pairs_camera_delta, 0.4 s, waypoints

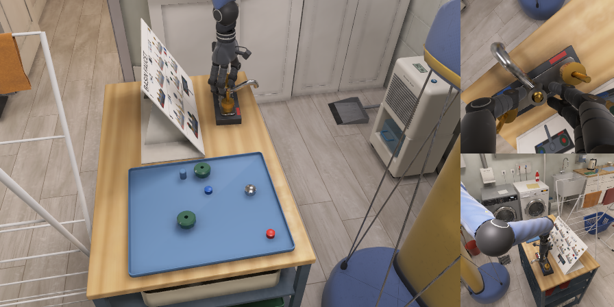R -13 -229 1350, 0 73 69, -51 59 -62, 40, tips 0 -32 176, 15 31 178, -15 30 178. Camera 837, 0 -73 -69

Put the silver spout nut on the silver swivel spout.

position x=+1 y=-39 z=-44 grip=+1 thumb thumb_x=+0 thumb_y=-1 thumb_z=+0 index index_x=+0 index_y=+0 index_z=+0 middle middle_x=+0 middle_y=+0 middle_z=+0
